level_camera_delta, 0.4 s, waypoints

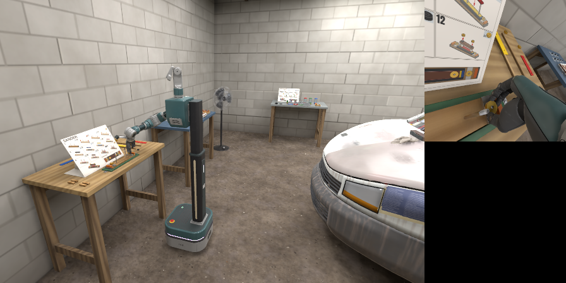R -698 722 1789, 2 100 -2, -44 2 90, 18, tips 13 29 124, 24 63 125, 6 62 125, -10 41 58, -21 40 52. Base. Camera 768, 0 33 94, 100 0 0

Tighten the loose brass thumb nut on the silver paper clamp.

R499500499501516500485t506521493i498490497m499492496r499501499l500501499 B500500500
